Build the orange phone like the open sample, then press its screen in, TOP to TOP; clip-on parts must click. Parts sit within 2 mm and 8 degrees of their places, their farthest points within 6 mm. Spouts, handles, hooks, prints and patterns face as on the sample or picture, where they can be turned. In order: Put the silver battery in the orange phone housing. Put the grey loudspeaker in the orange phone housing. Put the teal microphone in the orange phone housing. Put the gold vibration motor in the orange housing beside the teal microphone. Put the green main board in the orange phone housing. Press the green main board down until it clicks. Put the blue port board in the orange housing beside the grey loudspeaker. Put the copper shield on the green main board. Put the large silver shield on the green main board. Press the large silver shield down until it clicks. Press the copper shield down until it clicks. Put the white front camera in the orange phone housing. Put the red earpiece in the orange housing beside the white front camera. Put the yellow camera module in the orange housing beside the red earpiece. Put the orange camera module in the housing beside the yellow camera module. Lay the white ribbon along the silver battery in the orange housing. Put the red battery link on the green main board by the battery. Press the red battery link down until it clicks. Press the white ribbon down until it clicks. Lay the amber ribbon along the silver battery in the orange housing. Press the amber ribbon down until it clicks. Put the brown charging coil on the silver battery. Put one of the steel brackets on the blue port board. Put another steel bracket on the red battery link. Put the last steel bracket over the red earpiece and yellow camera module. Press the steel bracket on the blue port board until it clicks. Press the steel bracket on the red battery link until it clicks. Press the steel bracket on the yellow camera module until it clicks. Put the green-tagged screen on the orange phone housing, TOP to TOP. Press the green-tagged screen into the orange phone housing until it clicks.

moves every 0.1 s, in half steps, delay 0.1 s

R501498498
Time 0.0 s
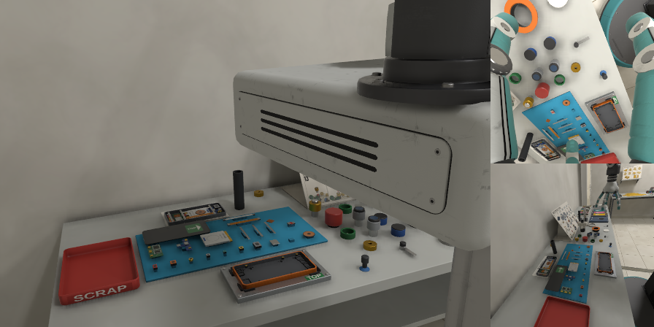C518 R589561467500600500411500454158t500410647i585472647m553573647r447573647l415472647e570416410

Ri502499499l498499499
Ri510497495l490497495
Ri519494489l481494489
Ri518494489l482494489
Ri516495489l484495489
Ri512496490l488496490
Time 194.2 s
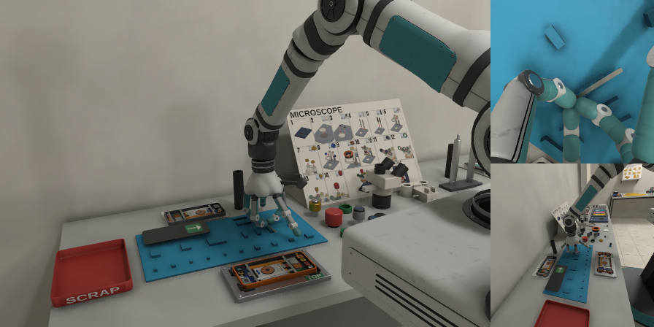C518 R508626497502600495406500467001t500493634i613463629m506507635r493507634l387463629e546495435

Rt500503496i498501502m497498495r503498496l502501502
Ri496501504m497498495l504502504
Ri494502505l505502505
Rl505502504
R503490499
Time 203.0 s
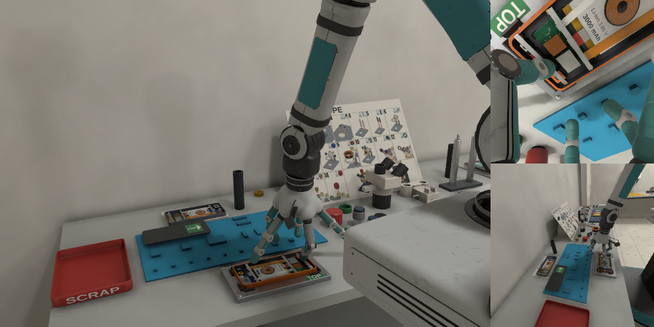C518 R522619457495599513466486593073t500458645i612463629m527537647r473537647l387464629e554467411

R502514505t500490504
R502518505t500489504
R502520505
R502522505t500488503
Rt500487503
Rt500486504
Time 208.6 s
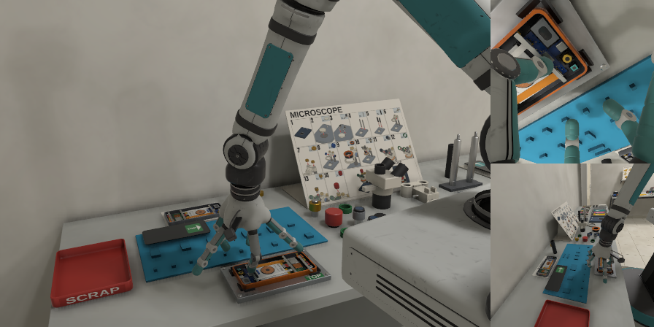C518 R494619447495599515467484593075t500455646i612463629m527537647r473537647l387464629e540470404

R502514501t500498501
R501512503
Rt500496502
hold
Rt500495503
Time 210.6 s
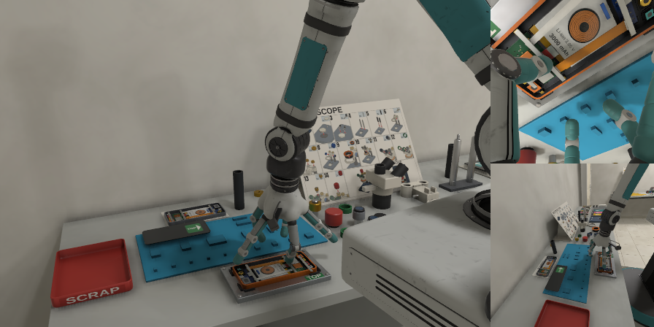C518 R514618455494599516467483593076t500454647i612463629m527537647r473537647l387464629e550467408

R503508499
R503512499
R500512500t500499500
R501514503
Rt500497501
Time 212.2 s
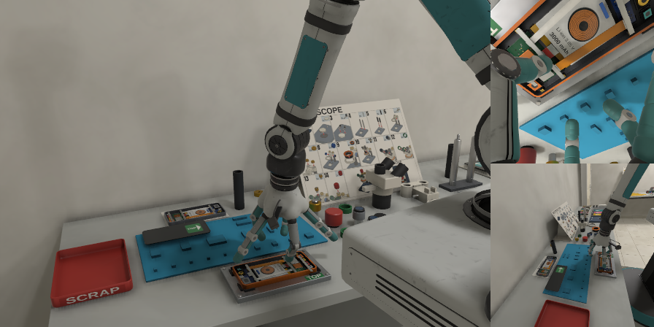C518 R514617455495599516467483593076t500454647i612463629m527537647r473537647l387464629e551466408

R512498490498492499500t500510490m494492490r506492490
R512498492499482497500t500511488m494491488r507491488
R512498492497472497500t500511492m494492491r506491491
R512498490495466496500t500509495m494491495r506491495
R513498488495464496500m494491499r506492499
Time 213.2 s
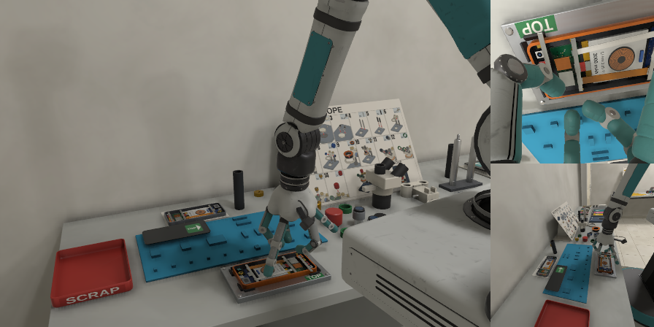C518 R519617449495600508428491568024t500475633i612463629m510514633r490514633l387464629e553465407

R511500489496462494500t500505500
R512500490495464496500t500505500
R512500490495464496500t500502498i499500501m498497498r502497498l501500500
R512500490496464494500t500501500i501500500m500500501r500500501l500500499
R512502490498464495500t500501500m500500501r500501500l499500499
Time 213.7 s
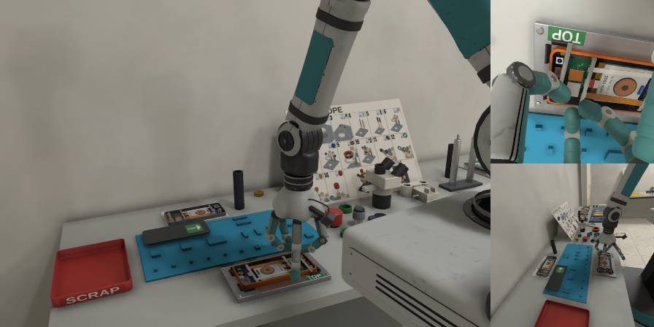C518 R522618446498600502407498536011t500485632i612463629m508511632r492511632l388464630e554465408

R511502489497464497500m501501501r499501501
R511504489495464496500
R512504490496464494500
R512506492496464494500
R510508491496464494500
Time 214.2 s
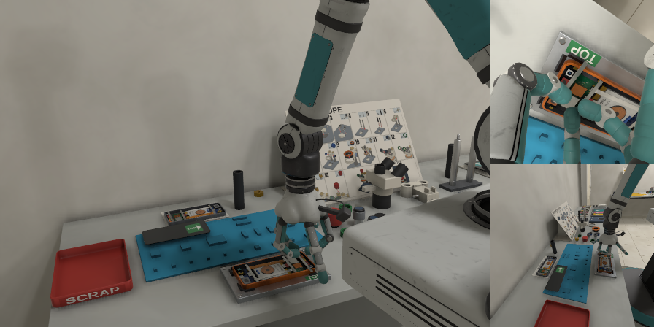C518 R525619444502600499400502506012t500485632i612464630m508511633r491511633l387464629e553465408

R507508492497464497500
R507508494497468497500
R506510496497476497500
R503514497
R503516499500496500500
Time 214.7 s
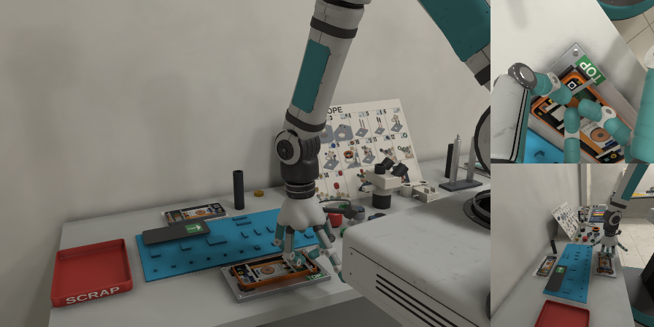C518 R527622442507600497404506474012t500485632i612464630m509511633r491511633l387464629e550468410

R503512499
R503506499
hold
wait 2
Rt500503500m498497500r502497500
R503500499t500505500m497496500r503496500
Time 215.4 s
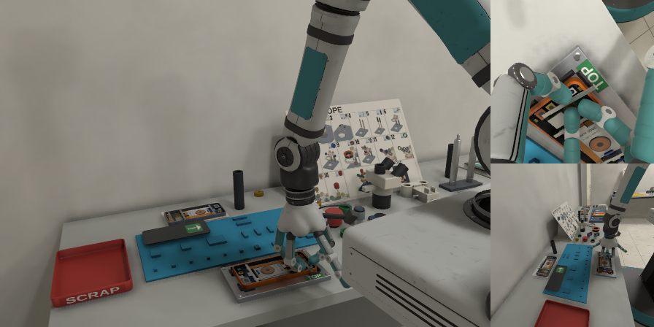C518 R527624442507600497404506474012t500486632i612464630m508511633r492511633l387464629e549469411

Rm497496500r503496500
Rt500505501m496496500r503496500
Rt500505500m496495500r504495500
Rt500505500m495495501r505495501
Rt500501498i500500499m498498497r503498497l502500502
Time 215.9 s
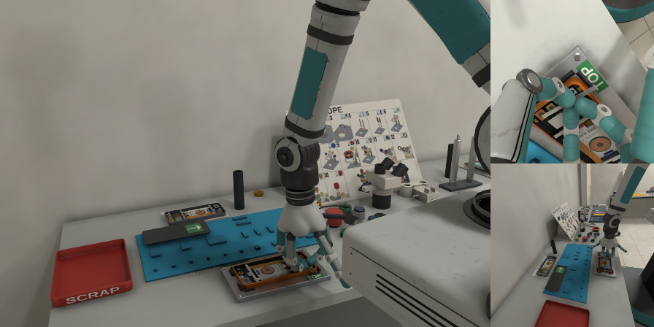C518 R527624442507600497404506474002t500491634i612464630m506507635r493507635l387464629e549469411

Rt500502496i498501502m497498495r503498495l506501505
Ri496501503
Rt500502498i497501502l505502505
Ri498501502l506502505
R502496501502498501500l506502504
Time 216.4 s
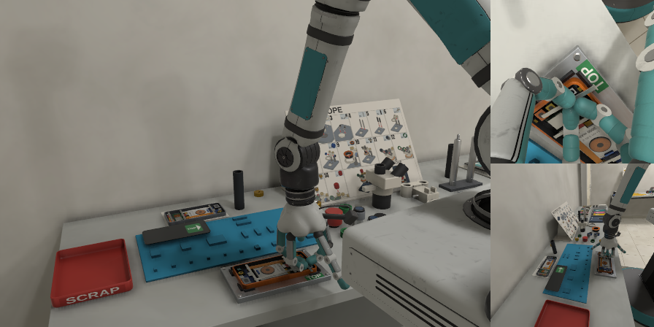C518 R527624442507600497404506474001t500491632i605466636m506506633r494506632l392465634e549469412

R500494504503496499500i501499499l503501503
R502492507505492498500l503501502
R502496511508490497500l503501502
R502498511507492498500l502501501
R501498509504494500500i499501501l502501501
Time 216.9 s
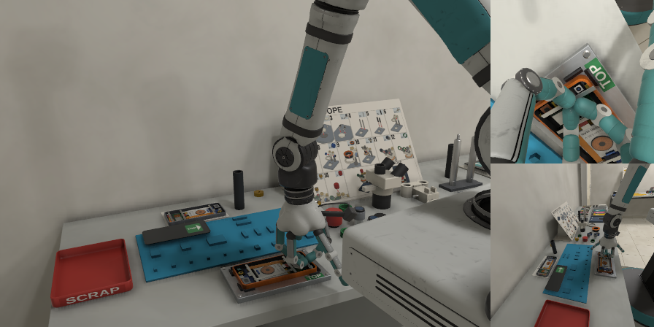C518 R527624444509600502406509468001t500491632i605466636m506506633r494506632l399467639e549469411

R500498504504496500500
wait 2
Ri501500499
hold
R502500501498500499500i500500499
R502500501496498499500i498500501
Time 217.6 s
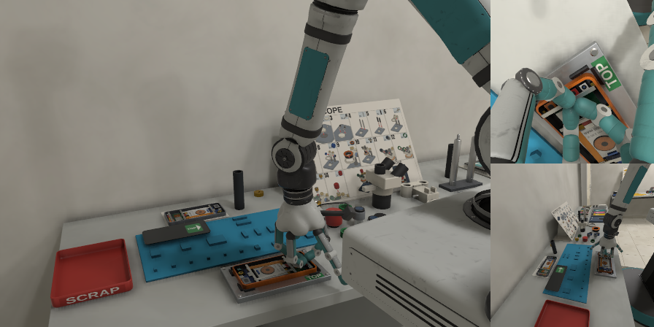C518 R526624445509599504406510466001t500491632i604467637m506506633r494506632l400468639e549469410

R502502501i496501502
R502502501i496501503
hold
hold
Rm498499499r502499499
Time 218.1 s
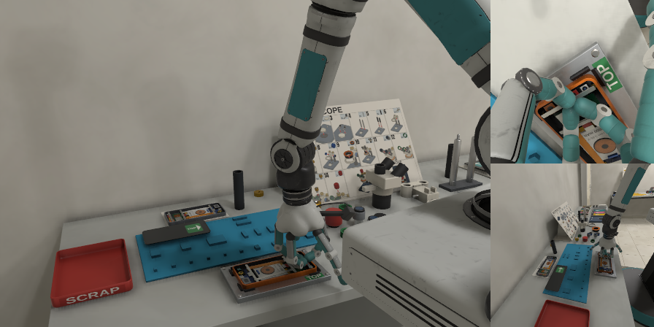C518 R526624445510599503407510465001t500491632i600468639m506506633r494506632l400468639e548469411

Rt500501500i500500499m499500500r501500500
R503500499t500499500i501500499m500501500r500501500
Rr499501500
Rt500498500m501501500
Rt500498500m501501500r499501500
Rt500496501m502503500r499503500
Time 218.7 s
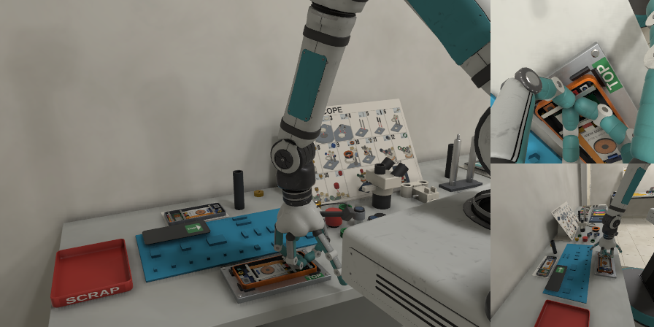C518 R526625445510599503407510465003t500491632i601468639m507507633r493507633l400468639e548469411

Rt500494501r498503500
Rt500494501m502503500
Rt500495501
hold
hold
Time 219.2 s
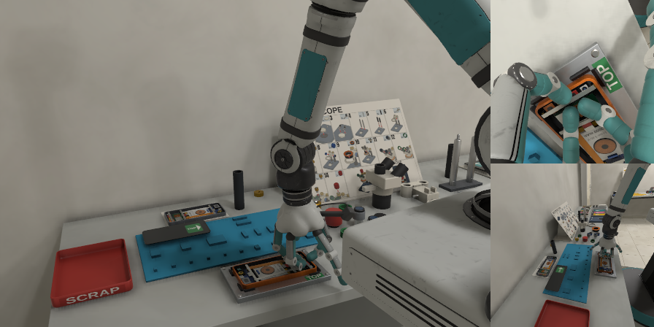C518 R526625445510599503407510465012t500485632i601468638m509510633r491510633l400468639e548469411

hold
R502492501t500494501i506498496m502504500r498504500l494498496
R502484501499504502500t500490501i508497494m503507500r496507500l491497493
R503484499499514502500t500490500i509497493m505509500r495510500l490497492
R503488499501524503500t500491500i507498494m506510500r494511500l492497494
R502488501502530505500t500492500i505498496m507510500r493511500l495498496
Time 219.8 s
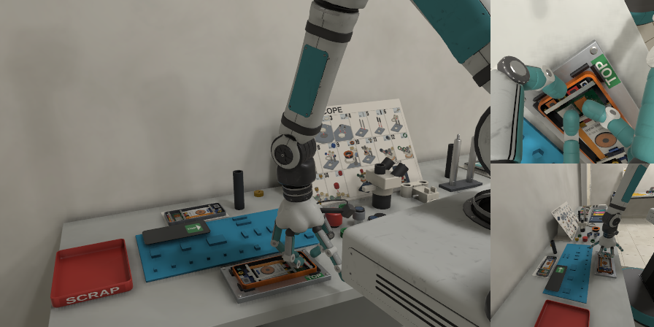C518 R526622445509600502404509472030t500474633i609465633m513518633r487517633l392465633e550468410

R502486501503534508500t500491505m507510505r493510505l497499497
R504486501504536506500t500491508m507510509r493510509
R501486503504536506500t500489512m507510512r494507510
R500486504503536508500t500489509m507509509r493509509
R500488504502536507500r495506506
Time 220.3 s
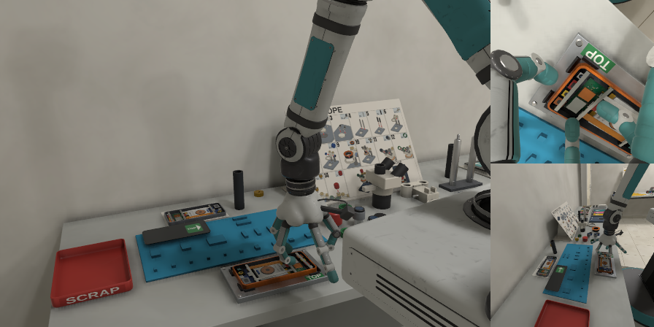C518 R526619446505600503400505501060t500462641i613463629m523531641r478531641l388464629e553466408

R502490507502534505500m502503502
R499490508504534506500
R499490508504536506500
R501492509504536506500
R500494511502536507500
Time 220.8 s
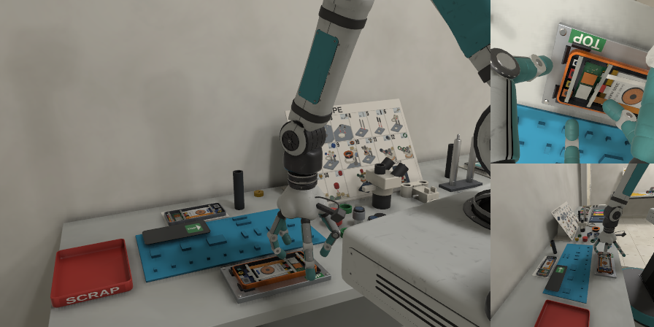C518 R525617448500600505406499534076t500454646i613463629m527537646r473537646l388464629e555464407

R498496510502536507500
R498496510504536506500
R498496510504534506500
R498496510504534506500
R498498510503536508500
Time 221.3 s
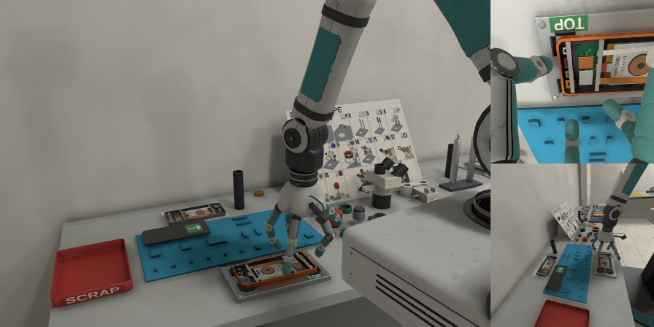C518 R524616451497600509423492564076t500454646i613463629m527537646r473537646l388464629e556463407

R498498510503536508500
R499498513504536506500
R499498513502536505500
R498498510502534505500
R499498508504530506500
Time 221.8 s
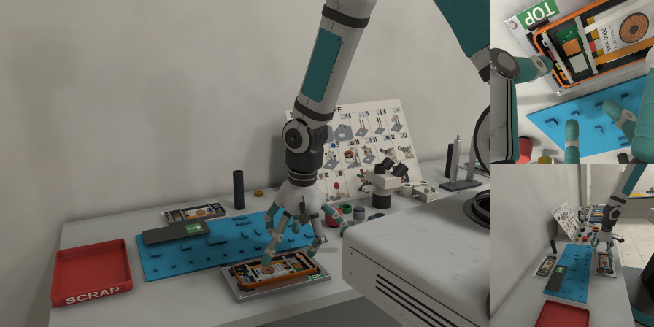C518 R523616455495599513453486587076t500454646i612463629m527537646r473537646l388464629e556464408

R499500508504524506500
R498502510501514503500
R498504510500506500500
R500504506
R501504503
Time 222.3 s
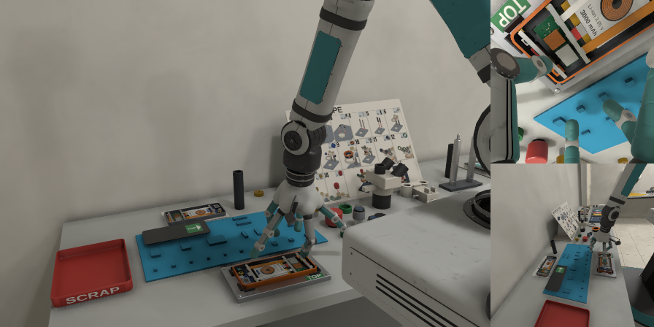C518 R522616457495599516467483593076t500454646i612463629m527537646r473537646l388464629e555465409

hold
hold
hold
R503502499
R503504499
R503506499
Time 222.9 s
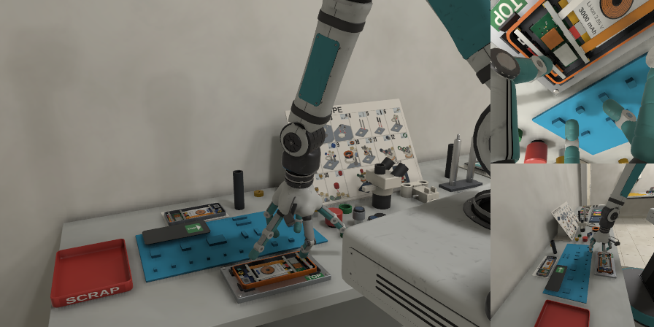C518 R522617457495599516467483593076t500454646i612463629m527537646r473537646l388464629e554465410

R503506499
R503506499
R503508499
R502512501t500499501
R502512501501500503500
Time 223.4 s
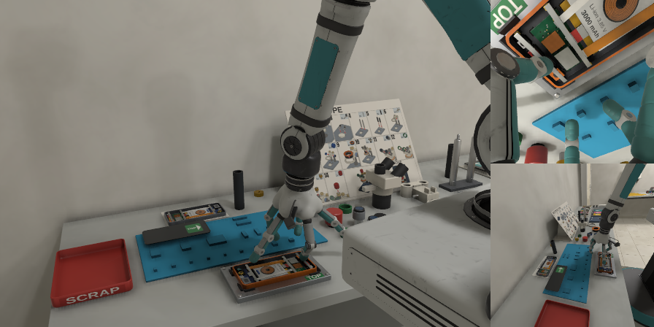C518 R522619457495599515467484593075t500455646i612463629m527537646r473537646l388464629e554466411

R501512503
R501510503t500497502
R500504504t500496503
R500498504t500495503
R500490504t500494502
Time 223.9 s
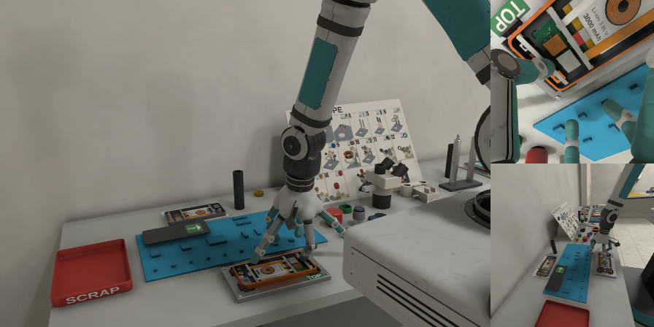C518 R523619457495599514466485593074t500457646i612463629m527537646r473537646l388464629e554467411

R501486503
R503488499t500498500
Rt500502499
R503496499
hold
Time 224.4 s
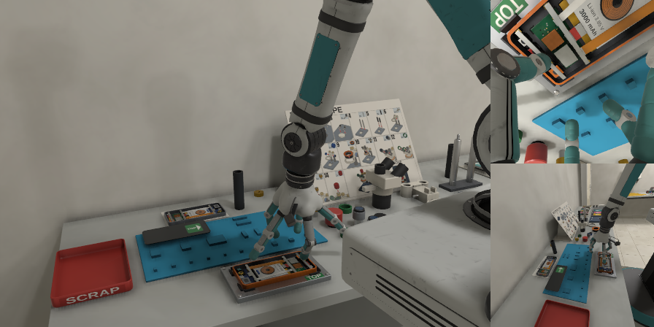C518 R522617457494599516467483593076t500453647i612463629m527537646r473537646l388464629e555465409

R500498500t500499500m501502500r499502500
R492498505t500495500m503505500r497505500
R476498512t500493500m505506500r496506500
R451500522496500499500t500494500m504505500
R428500532494500498500r498503500
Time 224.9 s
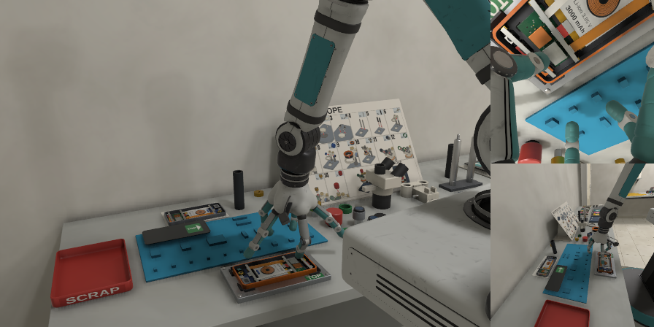C518 R518617459494599516467483593086t500448647i612463629m530541646r470541646l388464629e554466410

R414498540494500498500
R406498544494500498500
R404498545494500500500
R404498545494500500500
R406498544494500500500
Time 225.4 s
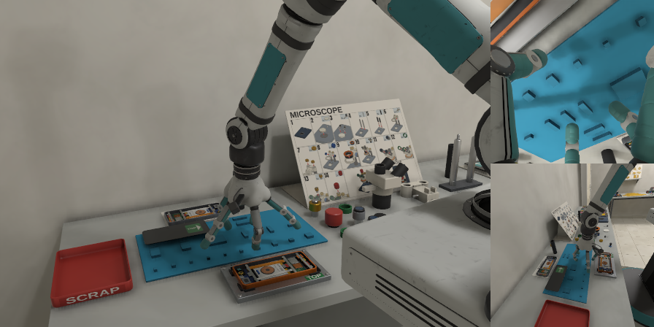C518 R491617472497600509467491594091t500446647i612463629m532543646r469543646l388464629e540479417

R405498543494500498500
R404498545494500498500
R406498545496500500500
R411498543496500500500
R416498541496500500500
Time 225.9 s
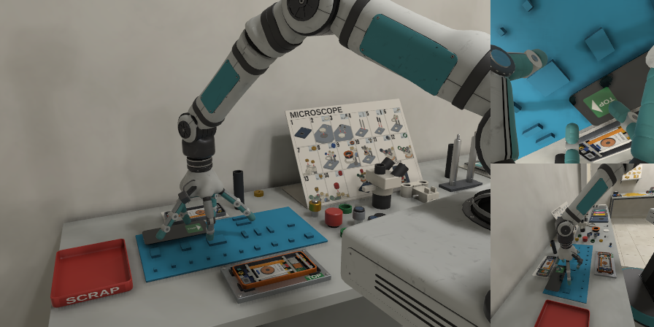C518 R467618483499600503467496594091t500446647i612463629m532543646r469543646l388464629e530494422

R425504534496500500500
R435510529
R458512520499500502500
R481514510
R496512505
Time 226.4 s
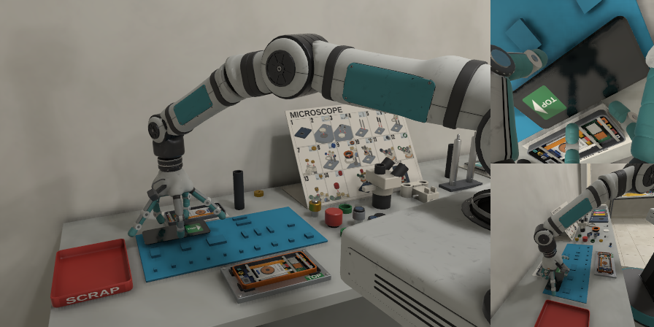C518 R450621490500600500467500594091t500446647i612463629m532543646r469543646l388464629e521521427

R500508500500500500500
hold
hold
hold
R504504501
